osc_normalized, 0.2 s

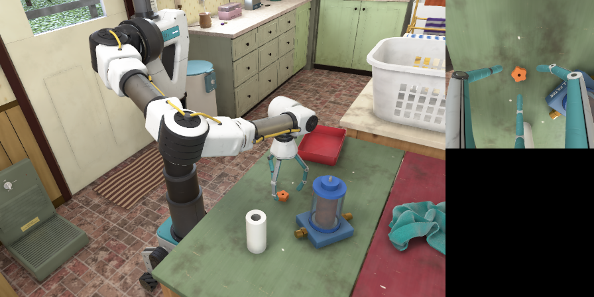R 470 -2 45, 2 0 -100, 86 -50 1, 89, tips 0 -51 199, 44 25 199, -44 25 200. Camera 785 -776 771, -48 68 -56, 84 54 -7

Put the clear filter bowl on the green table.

[0.050, -0.052, 0.192, 0.091, -0.149, -0.001, -0.35, 0.000, -0.065, 0.000, 0.059, 0.036, 0.001, -0.054, 0.033, 0.001]
